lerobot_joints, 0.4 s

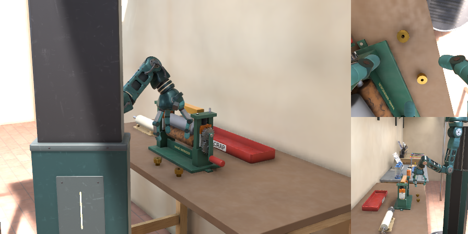R joints 32 3 115 -41 -103 -118, 312 -234 144, 0 -2 -100, 34 94 -2, 96, tips 0 -57 153, 49 28 153, -49 28 153. Torso joints 782. Base. Camera -1206 -201 574, 97 -3 -24, -3 -100 1
{"j1.pos": 32.4, "j2.pos": 3.5, "j3.pos": 115.4, "j4.pos": -41.1, "j5.pos": -103.1, "j6.pos": -117.9, "grip.pos": 65, "thumb_x.pos": 0.0, "thumb_y.pos": -57.1, "thumb_z.pos": 152.9, "index_x.pos": 48.6, "index_y.pos": 28.1, "index_z.pos": 153.3, "middle_x.pos": -48.6, "middle_y.pos": 28.1, "middle_z.pos": 153.0, "t1.pos": 781.8, "forward.pos": 0.0, "left.pos": 0.0, "turn_left.pos": 0.0}

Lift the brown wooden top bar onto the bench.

{"j1.pos": 27.5, "j2.pos": 13.6, "j3.pos": 122.2, "j4.pos": -37.6, "j5.pos": -108.2, "j6.pos": -139.4, "grip.pos": 73, "thumb_x.pos": 0.0, "thumb_y.pos": -62.0, "thumb_z.pos": 152.8, "index_x.pos": 53.5, "index_y.pos": 31.1, "index_z.pos": 153.0, "middle_x.pos": -53.8, "middle_y.pos": 30.9, "middle_z.pos": 152.7, "t1.pos": 781.8, "forward.pos": 0.1, "left.pos": 0.0, "turn_left.pos": 0.0}
